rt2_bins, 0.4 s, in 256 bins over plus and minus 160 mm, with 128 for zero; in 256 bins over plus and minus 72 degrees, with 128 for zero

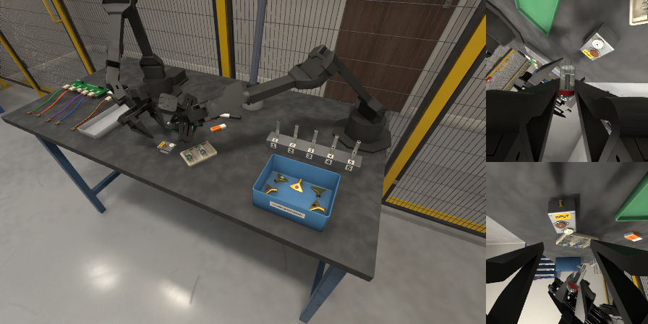R 399 -208 80, 7 69 -72, -100 8 -2, 59. L 394 -142 119, -6 -86 -51, 83 25 -51, 17. Camera 888 330 575, -65 -28 -71, -38 93 -2

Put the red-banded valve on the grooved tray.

0 121 106 163 118 127 126 28 117 153 126 155 177 164 202
